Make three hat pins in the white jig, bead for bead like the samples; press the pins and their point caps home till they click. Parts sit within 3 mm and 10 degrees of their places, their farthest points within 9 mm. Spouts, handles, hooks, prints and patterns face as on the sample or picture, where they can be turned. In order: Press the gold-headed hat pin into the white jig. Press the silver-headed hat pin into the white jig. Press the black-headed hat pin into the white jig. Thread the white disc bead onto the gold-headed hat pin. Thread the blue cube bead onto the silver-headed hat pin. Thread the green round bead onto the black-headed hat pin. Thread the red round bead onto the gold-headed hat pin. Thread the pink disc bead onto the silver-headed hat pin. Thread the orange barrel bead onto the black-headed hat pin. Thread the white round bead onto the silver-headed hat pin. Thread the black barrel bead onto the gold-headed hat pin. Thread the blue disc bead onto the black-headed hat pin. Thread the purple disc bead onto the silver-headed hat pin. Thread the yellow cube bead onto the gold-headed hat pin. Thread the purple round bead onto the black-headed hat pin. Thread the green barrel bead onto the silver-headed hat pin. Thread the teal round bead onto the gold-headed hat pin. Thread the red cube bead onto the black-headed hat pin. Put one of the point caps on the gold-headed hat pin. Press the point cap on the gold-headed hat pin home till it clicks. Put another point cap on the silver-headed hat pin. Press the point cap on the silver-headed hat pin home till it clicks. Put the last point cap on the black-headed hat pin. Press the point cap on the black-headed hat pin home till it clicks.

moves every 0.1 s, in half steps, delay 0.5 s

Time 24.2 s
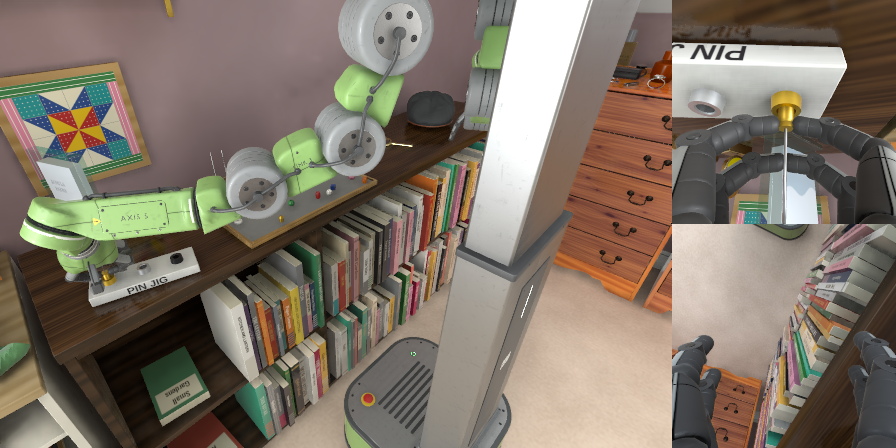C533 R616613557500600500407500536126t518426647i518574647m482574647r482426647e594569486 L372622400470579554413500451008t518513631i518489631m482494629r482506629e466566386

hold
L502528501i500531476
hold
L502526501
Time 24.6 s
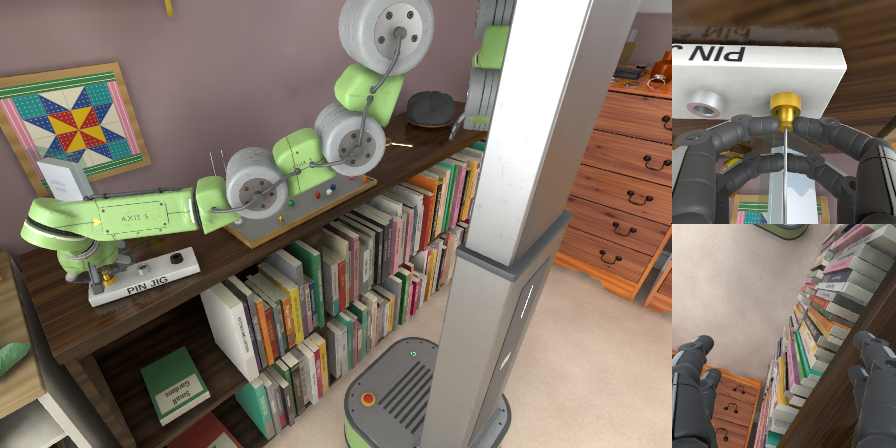C533 R617613557500600500407500536126t518426647i518574647m482574647r482426647e594569486 L372622400469579554413500451008t518513631i518489631m482494629r482506629e466566386

L502516501
L502506501
L502500501
L502494501
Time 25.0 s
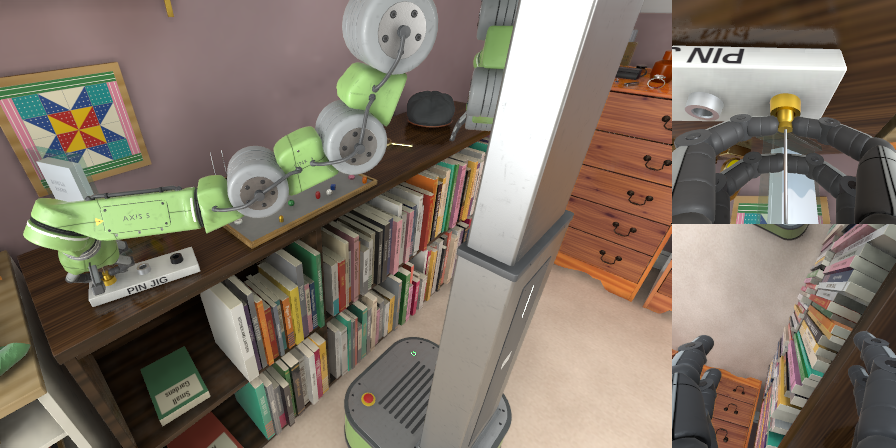C533 R617614558500600500407500536126t518426647i518574647m482574647r482426647e594569486 L372622400469579553413499450008t518512630i518488630m482495629r482505629e465566386

hold
hold
hold
L502496501t500488492i500518489m500515490r500485490
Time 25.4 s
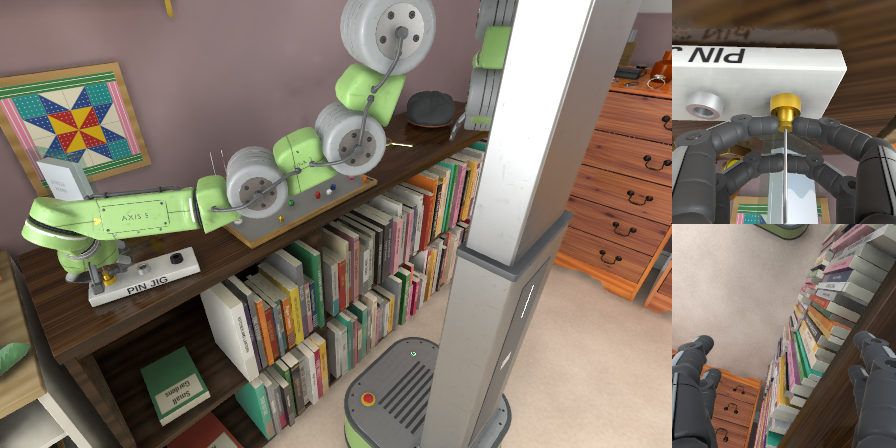C533 R617614557500600500407500536126t518426647i518574647m482574647r482426647e594569486 L372622400469579553413500450008t518512631i518488630m482495629r482505629e465566386

L502498501t500499500i500501500m500501500r500499500
Lt500501500i500499500m500499500r500501500
Lt500502500i500498500m500499500r500501500
L502500501t500502499i500498500m500499499r500501499
Lt500503499i500497499m500498499r500502499
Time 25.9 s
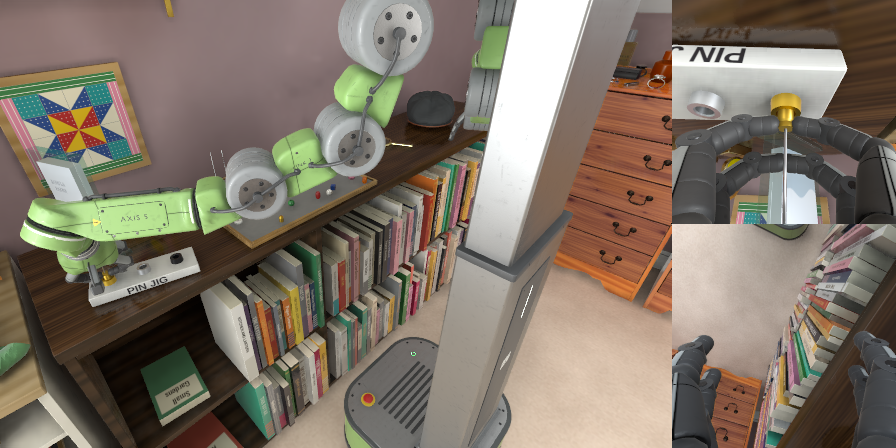C533 R616613557501600500407500536126t518426647i518574647m482574647r482426647e594569486 L372622400470579554413500451008t518512631i518489631m482495629r482505629e466566386

Lt500508500i500492500m500490500r500510500
Lt500505500i500494500m500489501r500511501
Lt500502500i500496500
Lr500505501
hold
Lt500499500
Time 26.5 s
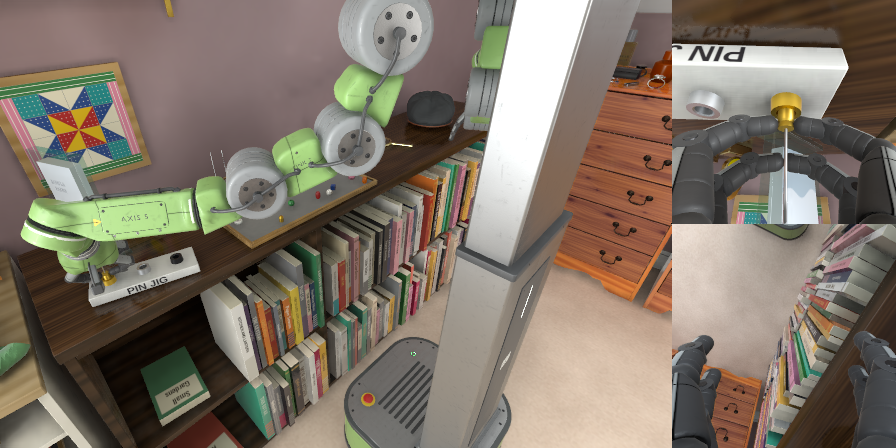C533 R616613557501600500407500536126t518426647i518574647m482574647r482426647e594569486 L372622400470579554413500451014t518516631i518486631m482492629r482508629e466566386

hold
hold
L503472499
L503444499
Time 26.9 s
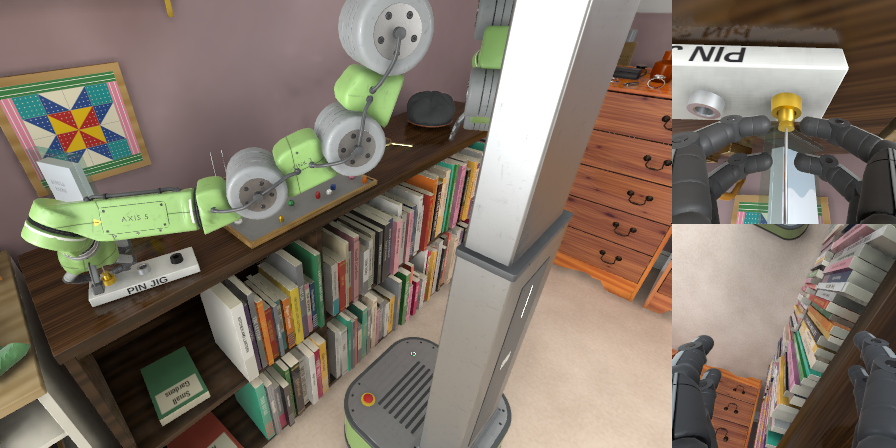C533 R617613557500600500407500536126t518426647i518574647m482574647r482426647e594569486 L372622400469579554413500451023t518520631i518481631m482482630r482518630e466566386

L501410498
L504394502
L505380504
L509382513501500498500
L519394534502496501500
L533414561504490502500m500499500
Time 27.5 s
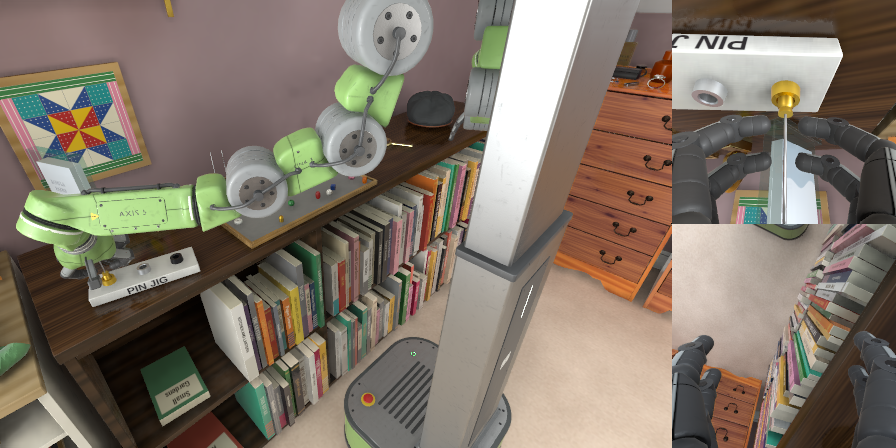C533 R616613557501600500407500536126t518426647i518574647m482574647r482426647e594569486 L372617400469579554413500450022t518519631i518481631m482481630r482519630e466565386

L545450585505486503500
L551480601506482505500
L555502607506480505500
L556510605506482505500t500501500i500499500r500501500
